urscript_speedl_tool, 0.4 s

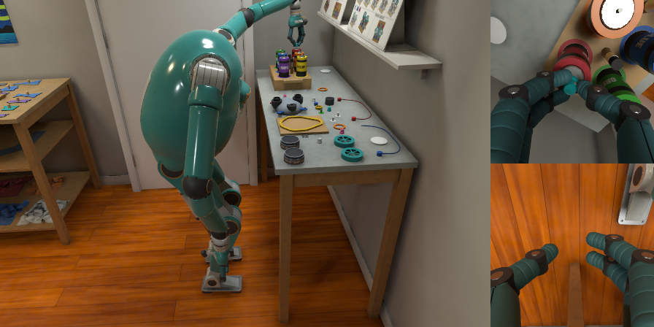R -136 1121 1007, -1 100 -1, -4 1 100, 30, tips 0 -24 145, 12 23 147, -12 23 147. L 261 427 1985, 6 100 2, -85 6 -52, 4, tips 0 12 145, 12 -8 147, -12 -10 147. Base. Camera 1435, -2 51 86, 100 4 0

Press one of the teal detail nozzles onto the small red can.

speedl(in_tool([0.000, 0.000, 0.000, 0.00, 0.00, 0.00]), a=5) # right
rq_move(196) # right
set_thumb([0.000, 0.000, 0.000]) # right
set_index([0.000, 0.000, 0.000]) # right
set_middle([0.000, 0.000, 0.000]) # right
speedl(in_tool([0.000, 0.000, 0.012, 0.00, 0.00, 0.00]), a=5) # left
rq_move(255) # left
set_thumb([0.000, 0.000, 0.000]) # left
set_index([0.000, 0.000, 0.000]) # left
set_middle([0.000, 0.000, 0.000]) # left
set_base([0.000, 0.000, 0.000])
